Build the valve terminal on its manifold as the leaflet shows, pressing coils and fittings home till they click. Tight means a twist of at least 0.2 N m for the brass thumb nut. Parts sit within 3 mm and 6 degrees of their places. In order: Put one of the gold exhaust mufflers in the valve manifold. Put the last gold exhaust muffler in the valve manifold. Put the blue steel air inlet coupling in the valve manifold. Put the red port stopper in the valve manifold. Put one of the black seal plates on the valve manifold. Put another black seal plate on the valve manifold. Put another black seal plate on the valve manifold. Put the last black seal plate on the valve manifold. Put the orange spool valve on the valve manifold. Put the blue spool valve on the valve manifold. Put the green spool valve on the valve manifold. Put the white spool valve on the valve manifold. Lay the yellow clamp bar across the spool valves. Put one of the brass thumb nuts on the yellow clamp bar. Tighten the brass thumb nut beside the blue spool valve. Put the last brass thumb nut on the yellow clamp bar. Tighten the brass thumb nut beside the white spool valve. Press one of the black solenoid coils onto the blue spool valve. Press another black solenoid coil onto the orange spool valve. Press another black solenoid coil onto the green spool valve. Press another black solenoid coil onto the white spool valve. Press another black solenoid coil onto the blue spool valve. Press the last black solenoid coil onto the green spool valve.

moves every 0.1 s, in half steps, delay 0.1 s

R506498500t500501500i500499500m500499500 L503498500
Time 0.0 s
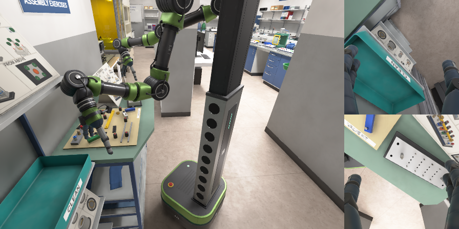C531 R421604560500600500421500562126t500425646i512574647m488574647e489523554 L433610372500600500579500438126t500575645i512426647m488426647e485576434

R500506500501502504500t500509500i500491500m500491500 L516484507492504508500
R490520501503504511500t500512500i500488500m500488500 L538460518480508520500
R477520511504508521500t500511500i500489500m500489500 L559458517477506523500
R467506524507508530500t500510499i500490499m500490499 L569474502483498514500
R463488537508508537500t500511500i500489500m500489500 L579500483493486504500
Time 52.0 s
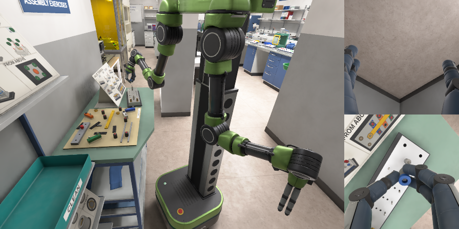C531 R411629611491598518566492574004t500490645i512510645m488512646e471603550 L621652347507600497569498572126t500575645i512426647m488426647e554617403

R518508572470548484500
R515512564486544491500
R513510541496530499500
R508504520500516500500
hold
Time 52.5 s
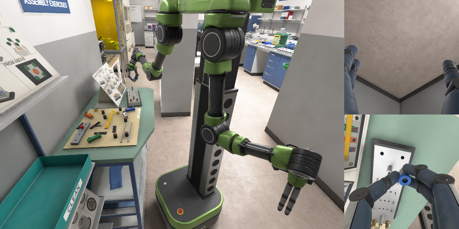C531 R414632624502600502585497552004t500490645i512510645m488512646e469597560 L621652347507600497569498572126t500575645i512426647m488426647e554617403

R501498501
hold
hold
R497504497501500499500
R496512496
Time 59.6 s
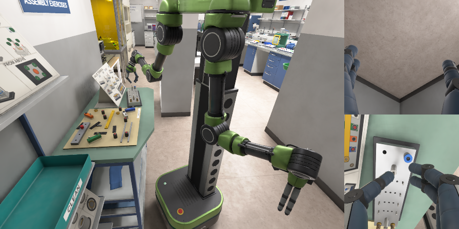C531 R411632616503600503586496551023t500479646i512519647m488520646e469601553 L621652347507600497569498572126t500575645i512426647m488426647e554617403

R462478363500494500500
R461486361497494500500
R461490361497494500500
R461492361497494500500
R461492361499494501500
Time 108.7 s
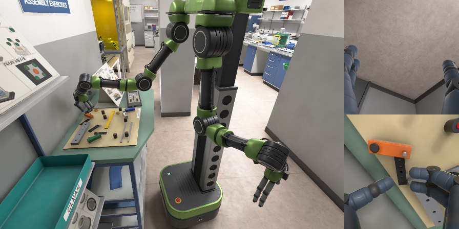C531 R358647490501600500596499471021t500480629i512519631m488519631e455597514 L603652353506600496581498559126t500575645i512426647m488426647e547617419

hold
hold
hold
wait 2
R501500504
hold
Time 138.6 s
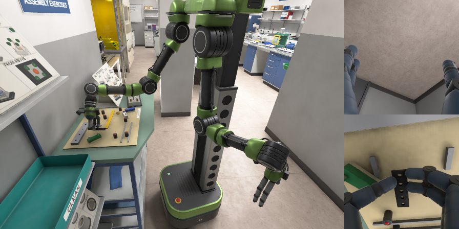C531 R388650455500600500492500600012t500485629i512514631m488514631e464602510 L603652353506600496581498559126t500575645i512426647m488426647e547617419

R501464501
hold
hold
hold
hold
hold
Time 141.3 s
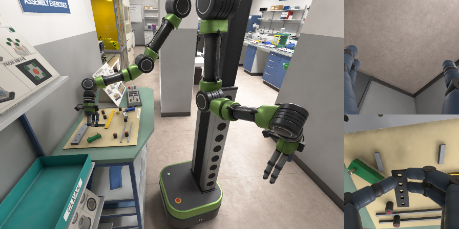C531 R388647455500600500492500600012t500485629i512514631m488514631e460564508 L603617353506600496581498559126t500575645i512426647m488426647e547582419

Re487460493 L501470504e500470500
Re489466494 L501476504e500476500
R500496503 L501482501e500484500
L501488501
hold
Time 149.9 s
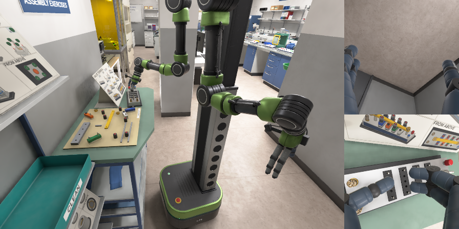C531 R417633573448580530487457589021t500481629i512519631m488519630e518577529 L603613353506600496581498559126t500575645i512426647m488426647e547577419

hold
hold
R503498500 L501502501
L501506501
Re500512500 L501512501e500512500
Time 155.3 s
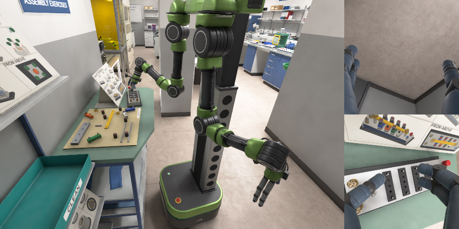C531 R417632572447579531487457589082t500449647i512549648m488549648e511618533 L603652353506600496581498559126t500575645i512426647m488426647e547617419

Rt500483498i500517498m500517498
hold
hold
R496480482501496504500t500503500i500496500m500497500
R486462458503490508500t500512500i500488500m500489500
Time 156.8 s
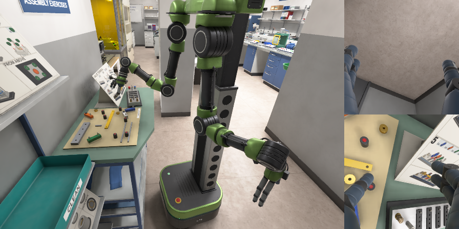C531 R392626532442580514462458582090t500446646i512553647m488554647e491616534 L603652353506600496581498559126t500575645i512426647m488426647e547617419

R410512407499476490500t500501500i500499500m500500499
R407516409500476486500t500504500i500497500m500497500
R404522415501476482500t500498500i500501500m500499500
R404528421503478477500m500499500
R408540431506478472500t500498500i500501500
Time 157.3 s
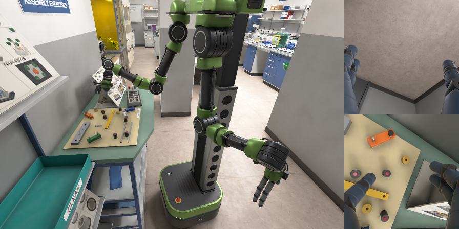C531 R373630513449586505444462574085t500449646i512551647m488551647e468607529 L603652353506600496581498559126t500575645i512426647m488426647e547617419

R417550442509480466500
R438556460509482460500
R459554476509486460500
R482538490506492472500
hold
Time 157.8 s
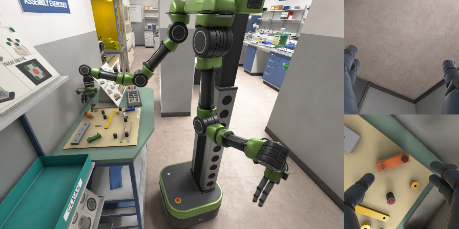C531 R358641502472596505427475564086t500448646i512551647m488551647e445590523 L603652353506600496581498559126t500575645i512426647m488426647e547617419

hold
hold
hold
hold
R499506499500500492500
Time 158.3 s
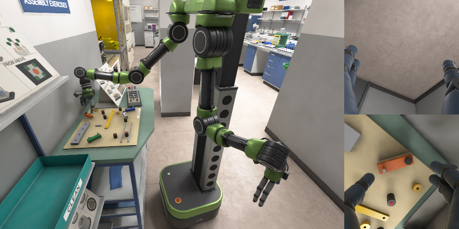C531 R358642502476597506426478563086t500448646i512551647m488551647e444589523 L603652353506600496581498559126t500575645i512426647m488426647e547617419

R497512497501500484500
R497526497503500480500
R499538499503500480500
R503546500
R504546501
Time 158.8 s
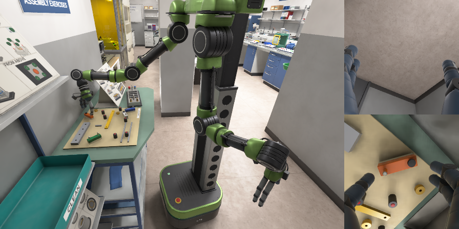C531 R358648501487599507424485563086t500448646i512551647m488551647e436580522 L603652353506600496581498559126t500575645i512426647m488426647e547617419

R504540501
R501530501
R501522501500500500500
R501514501
R501506501
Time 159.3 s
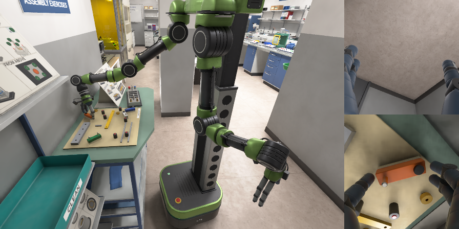C531 R358655501488599507423486563086t500448646i512551647m488551647e434576521 L603652353506600496581498559126t500575645i512426647m488426647e547617419

hold
hold
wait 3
R504498501
hold
hold
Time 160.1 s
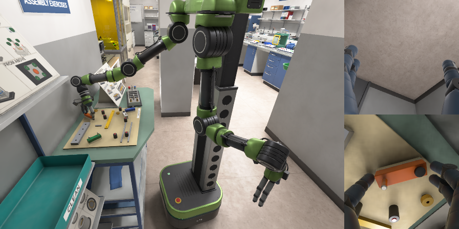C531 R358656501488599507423486563086t500448646i512551647m488551647e434577521 L603652353506600496581498559126t500575645i512426647m488426647e547617419

hold
Rt500503500i500496500m500496500
R501500501t500510500i500490500m500490500
Rt500503500i500497500m500497500
Rt500501500i500498500m500498500
Rt500500499m500499500
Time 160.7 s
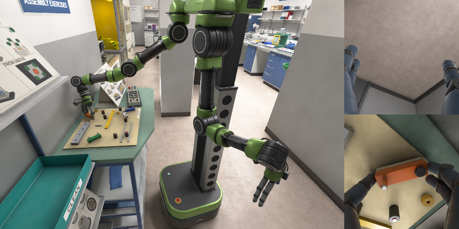C531 R358656501488599507423486563076t500452646i512546647m488546647e434576521 L603652353506600496581498559126t500575645i512426647m488426647e547617419

Rt500506500i500495500m500495500
Rt500512499i500491500m500491500
R503496503t500501500i500499500m500499500
R503492503t500504500i500496500m500498500
R503484503t500509499i500490499m500496499
R503472500t500513499i500488499m500492499
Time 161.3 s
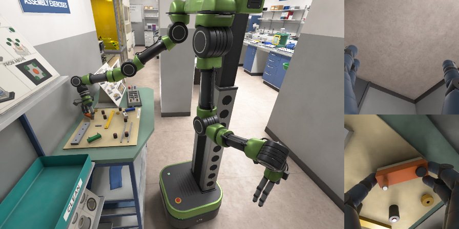C531 R358656502488599507423486563070t500456645i512546647m488541647e434577521 L603652353506600496581498559126t500575645i512426647m488426647e547617419

R503458500i500488499
R503444500499500504500t500512499i500486499m500494500
R504434501497502511500t500508499i500488499m500499500
R507432504496508521500t500505500i500490500m500502501
R514434509497518528500t500504500i500491500m500504501
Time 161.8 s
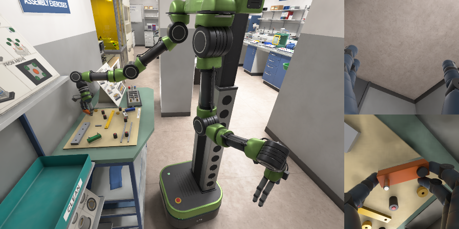C531 R358646501485599506424484563064t500459645i512547646m488533646e440585522 L603652353506600496581498559126t500575645i512426647m488426647e547617419

R532432521496538530500t500503500i500492500m500504500
R554428537493554524500t500503500i500493500m500504500
R575432555491568514500t500502500
R588442568492574506500t500503500
R590456579492578497500t500505500i500490500m500499500
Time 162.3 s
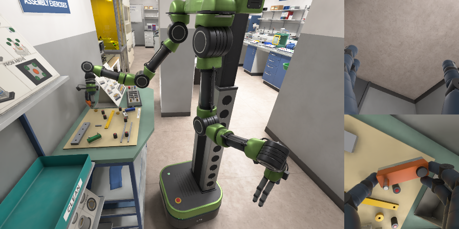C531 R366632508471595511453476585068t500457646i512546647m488538646e458601527 L603652353506600496581498559126t500575645i512426647m488426647e547617419

R590468585492578492500t500509499i500488499m500496499
R589476592493578487500t500510499
R588482593493578484500t500509499m500497500
R585486596493578484500t500507500i500491500m500500501
R582488599494578483500t500505500i500492500m500502501
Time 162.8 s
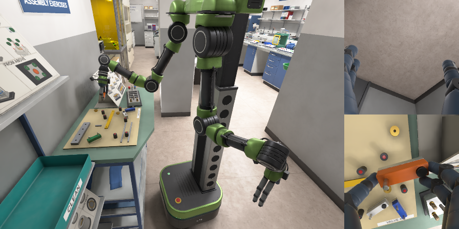C531 R385626526486597518505482598065t500458645i512546647m488534646e471609534 L603652353506600496581498559126t500575645i512426647m488426647e547617419

R578492603494578486500t500504500i500493500m500503500
R576494605496578487500t500503500i500493500m500503500
R573498608494578492500i500494500
R571500610496578496500t500504500i500492500m500501500
R569504615497578497500t500506500i500489500m500498500
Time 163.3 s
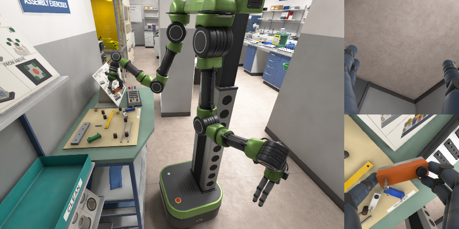C531 R402625548505599516556484581068t500457646i512546647m488538646e482613540 L603652353506600496581498559126t500575645i512426647m488426647e547617419

R565508616497578500500t500508499i500488499m500497499
R561512615497576500500t500509499m500496500
R556518613497574500500i500490499m500498500
R548524605497568500500t500506499i500491499m500500501
R538534589500560500500t500504500i500492500m500502500
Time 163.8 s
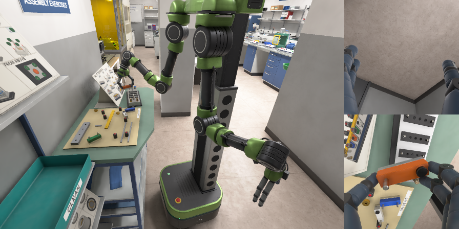C531 R415627572512599507591486540065t500458645i512546647m488535646e491615543 L603652353506600496581498559126t500575645i512426647m488426647e547617419

R525552562500546500500t500503500i500493500m500503500
R514568537500532500500t500503500m500503500
R508572517t500503500i500494500
R504562507t500504500i500491500
R503540500t500506500i500490500m500499500
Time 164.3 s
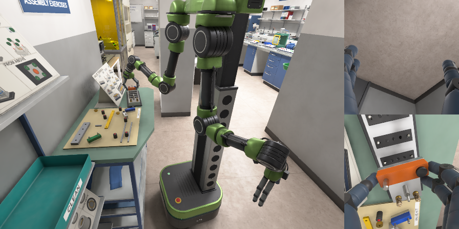C531 R419639582514599503598486514068t500457645i512546647m488538647e496616542 L603652353506600496581498559126t500575645i512426647m488426647e547617419

Rt500507500i500489500m500497500
R500506500501500501500t500508499
hold
Ri500491500
Rt500505500i500492500m500501500
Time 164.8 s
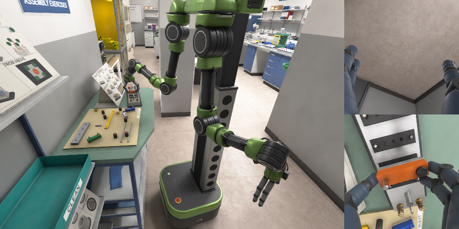C531 R419643582513599503598486513066t500458645i512546647m488535647e497616541 L603652353506600496581498559126t500575645i512426647m488426647e547617419

Rt500503500i500493500m500502500
Rm500503500
Rt500503500i500494500
R500498500t500504500i500491500m500501500
Rt500506499i500489499m500498499
Rt500508499i500488499m500497499
Rt500509499m500497500
Rt500508499i500491499m500499500
Rt500506500i500492500m500501501
R501502501t500504500i500493499m500503500
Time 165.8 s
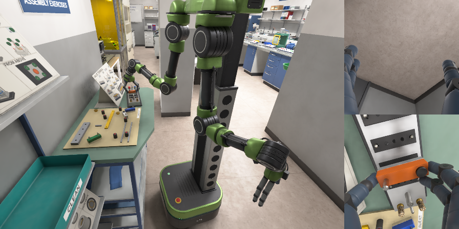C531 R419643582513599503598487513066t500458645i512546647m488535646e497616541 L603652353506600496581498559126t500575645i512426647m488426647e547617419

R501506504497502500500t500503500i500493500
R501510504t500503500i500494500m500503500
R501510504i500493500m500501500
R501510501t500505500i500490500m500499500
R501510501t500507500i500489500m500497500
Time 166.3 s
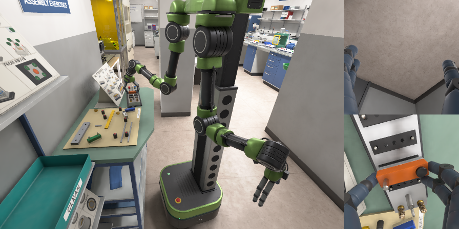C531 R419645583513599502598487513068t500457645i512546647m488538646e497616541 L603652353506600496581498559126t500575645i512426647m488426647e547617419

R501512499t500508500
R501514499
R503512500t500507500i500491500
Rt500506500i500492500m500501500
Rt500505500
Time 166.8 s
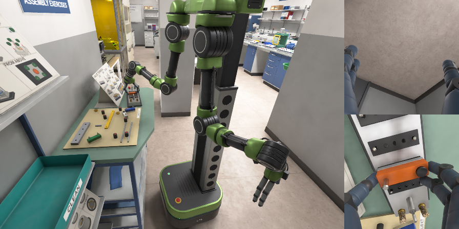C531 R419647583513599502598487513066t500457646i512546647m488536646e498616541 L603652353506600496581498559126t500575645i512426647m488426647e547617419

Rt500504500i500493500m500502500
R501502501
Rm500501500
hold
Rt500501500i500498500
Rt500499500i500501500
Rt500498500i500502500m500502500
Rt500497500i500503500m500504500
Rt500496500i500504500m500505500
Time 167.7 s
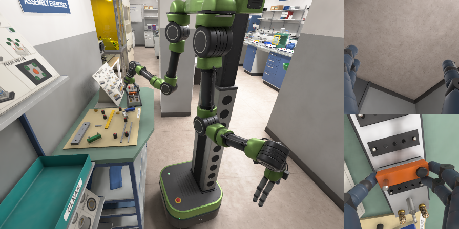C531 R419648583513599502598487513071t500455646i512548647m488538646e498616541 L603652353506600496581498559126t500575645i512426647m488426647e547617419

Rt500494500i500505500m500511500
Ri500502500
Ri500499500
Rt500499500
hold
R500488500
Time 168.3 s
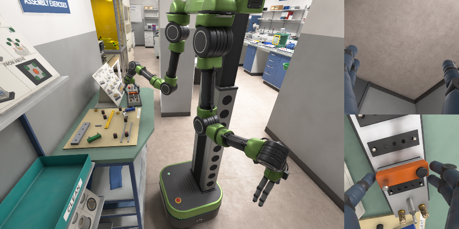C531 R419648583513599502598487513083t500449646i512550647m488549646e498616541 L603652353506600496581498559126t500575645i512426647m488426647e547617419

R501472501
R501448501
R503430494
R506424469500498503500
R511426438499496504500
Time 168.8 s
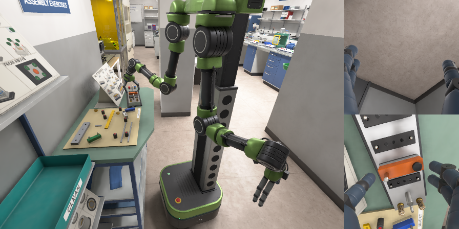C531 R419639582513599502598487513083t500449646i512550647m488549646e496616542 L603652353506600496581498559126t500575645i512426647m488426647e547617419

R517446404497492506500
R521468383499490507500
R523488370499490507500
R524498366497490508500
R524506366496490507500
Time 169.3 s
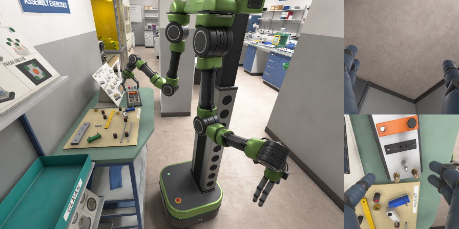C531 R422630561508600503598492519083t500449646i512550647m488549646e505617535 L603652353506600496581498559126t500575645i512426647m488426647e547617419

R524516369496490507500
R523530370496490507500
R521544380497490508500
R517562404497490508500
R513570434496492507500
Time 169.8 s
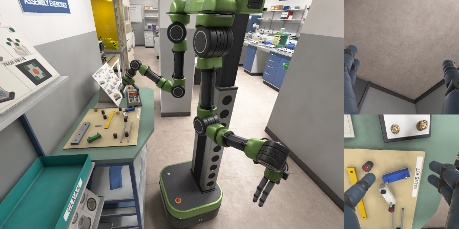C531 R426636533503600502597497526083t500449646i512550647m488549646e520617533 L603653353506600496581498559126t500575645i512426647m488426647e547617419

R509556463 L501498501
R504532484497498503500
hold
hold
hold
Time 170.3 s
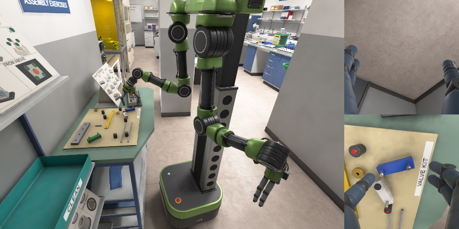C531 R427644526500600500596500528083t500449646i512550647m488549646e526616533 L603652353506600496581498559126t500575645i512426647m488426647e547617419

hold
hold
hold
R500500503
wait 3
R492504489500496500500t500498500i500502500m500502501
R484514479500494500500
R484534479500494500500m500502500
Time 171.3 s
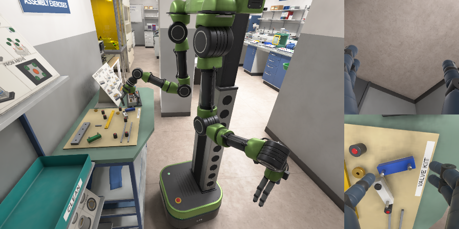C531 R426645525500600500595500530086t500448646i512551647m488551647e525617533 L603652353506600496581498559126t500575645i512426647m488426647e547617419

R492550489
R497552497
R501542501
R501530501
R501520501
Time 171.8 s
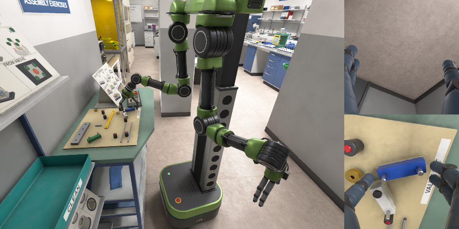C531 R425654524500600500595500531087t500448646i512551647m488552647e526616534 L603652353506600496581498559126t500575645i512426647m488426647e547617419

hold
hold
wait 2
R500502503t500508500i500493500m500491500
Rt500501500i500500499m500498500
Rt500506500i500496500m500495500
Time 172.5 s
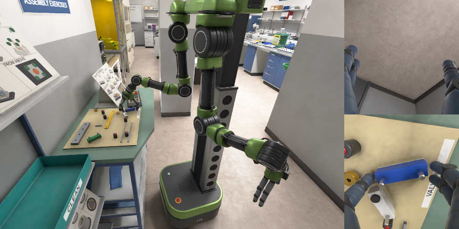C531 R425656524500600500595500531080t500451646i512549647m488548647e526616534 L603652353506600496581498559126t500575645i512426647m488426647e547617419

Rt500505500i500496500m500495500
Rt500504500m500495500
Rt500504500i500495500m500495500
Rt500499500i500495500
Rt500505500i500497500m500497500
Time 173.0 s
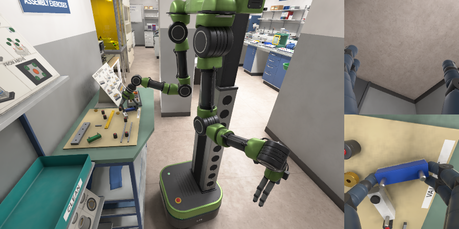C531 R425656524500600500595500531071t500455646i512545647m488542647e526616534 L603652353506600496581498559126t500575645i512426647m488426647e547617419

R500494500t500510499i500493500m500494500
R500484500t500515498i500491499m500491499
R500470500i500489499
R501456501i500487499m500493499
R501430504t500506500i500488500m500498500
R500408508500502500500t500504500i500489499m500502500
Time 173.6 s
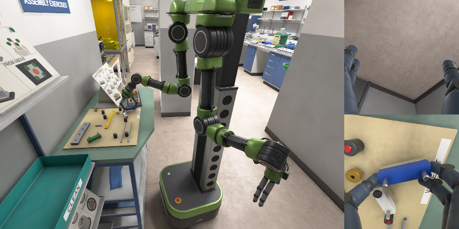C531 R425651523500600500595500532062t500460645i512547647m488532646e525617534 L603652353506600496581498559126t500575645i512426647m488426647e547617419

R499396535500506500500t500503500i500491500m500504501
R497400568500510500500t500502500i500492500m500505501
R494422602499512499500i500493500
R491444624499514499500t500502500m500503500
R491468639501514499500t500502500i500494500
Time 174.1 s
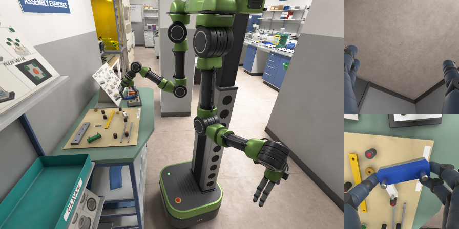C531 R424632535500600499597501526066t500458645i512547647m488536647e515617532 L603652353506600496581498559126t500575645i512426647m488426647e547617419

R493482643501514499500
R493498646501514499500t500503500i500493500
R493510640500512500500t500505500i500491500m500498500
R494540616503510500500t500506500i500490500m500497500
R497566582503508500500t500507500
